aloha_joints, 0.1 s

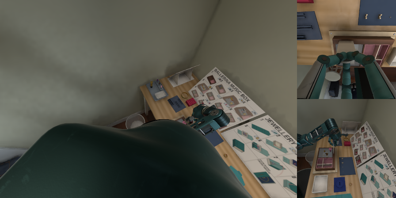R joints 34 13 113 35 -103 141, 417 -150 934, -5 8 -100, -93 -38 2, 2, tips 0 -7 152, 6 4 152, -12 7 153. Torso joints 730. Base. Camera 88 30 1607, 43 22 -88, 45 -89 0
[0.601, 0.226, 1.973, 0.616, -1.793, 2.455, 0.01, 0.000, -0.007, 0.152, 0.006, 0.004, 0.152, -0.012, 0.007, 0.153, 0.730, 0.000, 0.000, 0.000]

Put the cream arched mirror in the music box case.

[0.568, 0.222, 1.970, 0.571, -1.780, 2.457, 0.00, 0.000, 0.006, 0.144, -0.010, -0.006, 0.141, 0.007, -0.003, 0.141, 0.730, 0.000, 0.000, 0.000]
